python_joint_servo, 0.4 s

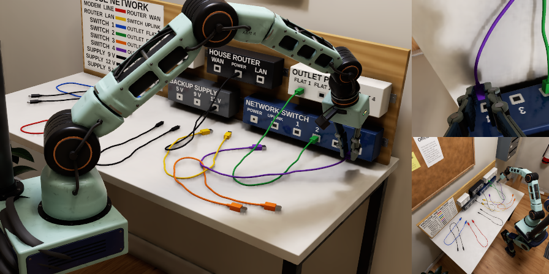R joints 19 43 9 73 11 43 -40, 728 -101 868, 41 15 -90, -33 94 0, 15. Torso joints 228. Base. Camera -345 -1007 1492, 52 75 -41, 83 -55 4
arm.servo_j([0.335, 0.756, 0.162, 1.273, 0.195, 0.749, -0.697])
arm.gripper.move(0.015)
torso.move(0.228)
base.move(0.000, 0.000, 0.000)

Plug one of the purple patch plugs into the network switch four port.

arm.servo_j([0.315, 0.784, 0.156, 1.232, 0.184, 0.754, -0.683])
arm.gripper.move(0.000)
